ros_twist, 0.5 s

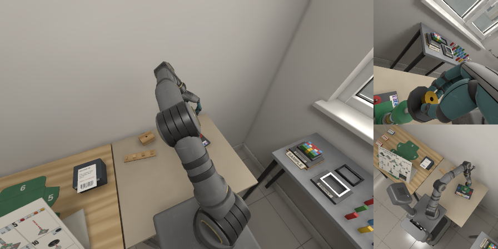R 486 -112 266, 0 -4 -100, -63 -78 3, 18, tips 13 23 104, 18 53 106, 3 54 105. Base. Camera 12 127 750, 62 -27 -74, -40 -92 0

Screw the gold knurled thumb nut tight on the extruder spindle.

twist: {linear: {x: -0.001, y: -0.001, z: 0.000}, angular: {x: 0.00, y: 0.00, z: 0.12}}
gripper: {position: 0.021}
thumb: {thumb_x: -0.004, thumb_y: -0.029, thumb_z: 0.008}
index: {index_x: 0.002, index_y: 0.026, index_z: 0.008}
middle: {middle_x: -0.001, middle_y: 0.012, middle_z: 0.004}
cmd_vel: {linear: {x: 0.000, y: 0.000}, angular: {z: 0.000}}
